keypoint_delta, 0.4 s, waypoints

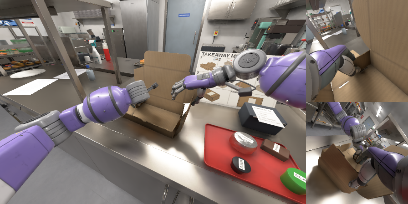R 131 244 357, -21 94 26, -95 -26 20, 71, tips 15 3 124, 21 89 126, 4 89 126, -12 90 122. L -84 344 462, 16 93 34, 70 14 -70, 0, tips 16 -43 122, 19 -56 124, 4 -52 123, -12 -52 121. Base. Head 13 36. Camera 1271, 0 58 81, 100 0 0

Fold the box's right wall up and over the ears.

R477502506469486521544509506t502532497i499484499m501491499r500495500 L500502501499500498499500498t497469483i501521490m502518488r500499500 B500500500
